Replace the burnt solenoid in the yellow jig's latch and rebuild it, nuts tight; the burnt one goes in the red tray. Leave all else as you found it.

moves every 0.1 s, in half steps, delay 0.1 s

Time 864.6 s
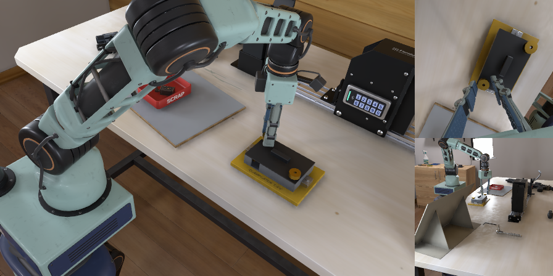C543 R542653425500600500510500401036e489556361

R499500503500476500464
hold
hold
hold
hold
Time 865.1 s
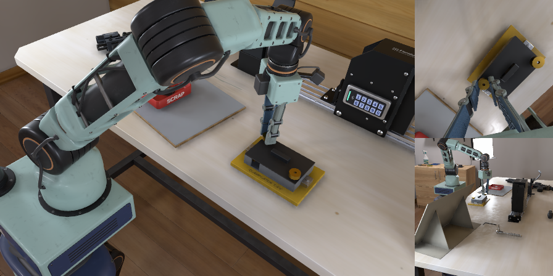C543 R541653426500600500521500402024e490557360

hold
R502502499500508500500
R500502500500548500500
R500502500500590500500
R500502500498608501500e479472533
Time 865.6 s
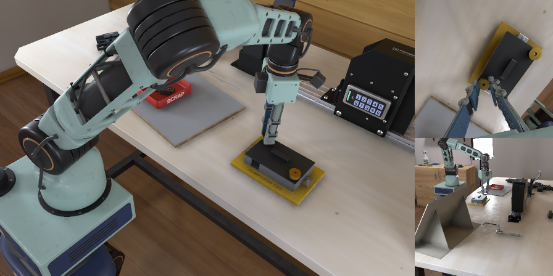C543 R541653425500600500486500401023e487553363

R500502500498610501500
R500502500498610501500
R500502500498612501500
R500502500499612503500
R502502499499612503500e487488530
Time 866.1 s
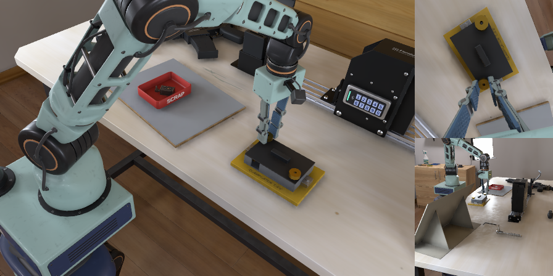C543 R541653425501600501411501454023e482548371

R500502500499610503500
R500502500498610501500
R500502500497610503500
R502504499499610503500e495494524
R502504499499612503500
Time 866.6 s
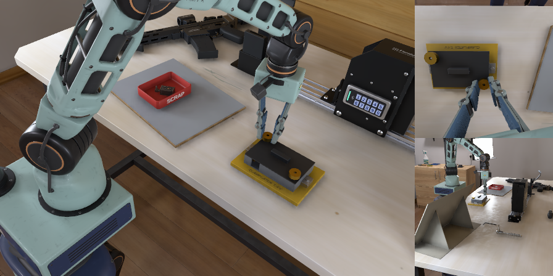C543 R541653425500600500416500554023e477544380

R502504499498612501500
R500504500498612501500
R502504499498610501500
R502504499498612501500e496498517
R502504499498612501500
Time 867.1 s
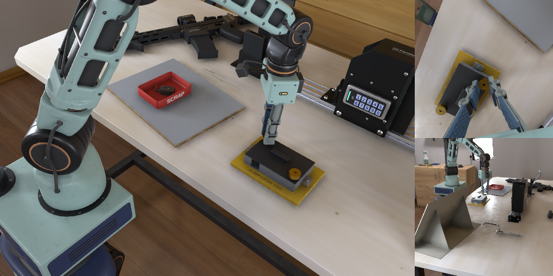C543 R541653425500600500516500599023e474542387

R502504499498612501500
R502504499498612501500
R502504499498610501500
R502504499498610501500
R502504499499612503500e498502512
